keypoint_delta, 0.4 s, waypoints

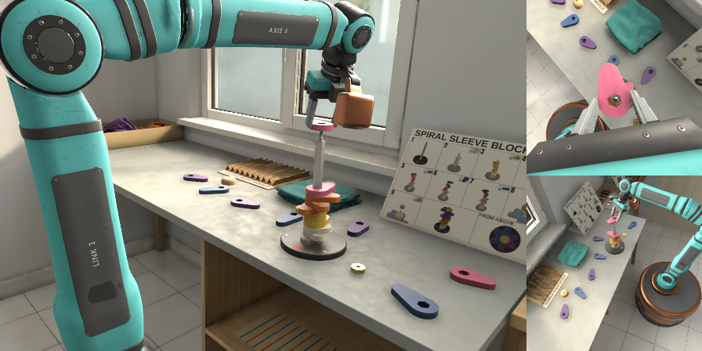R 144 146 967, -11 91 41, 97 0 25, 55. Base. Camera 467, 1 28 96, 100 -3 0

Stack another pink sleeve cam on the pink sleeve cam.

R502595486501486528489486524 B500500500
